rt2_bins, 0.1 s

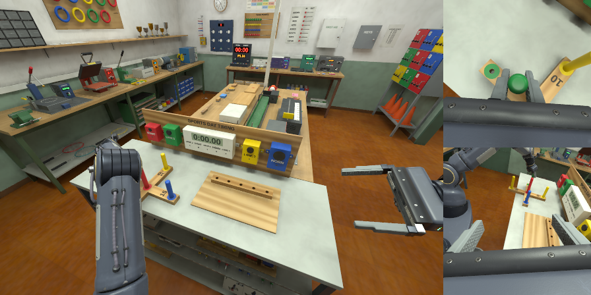R 344 -227 430, 14 93 -35, 95 -3 30, 110. L 617 602 167, 56 26 -79, 42 -91 0, 24. Base. Camera 59 16 733, 80 15 -59, 18 -98 0

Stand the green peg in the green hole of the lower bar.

0 128 128 128 128 128 128 0 129 135 127 128 128 128 255 128 128 128
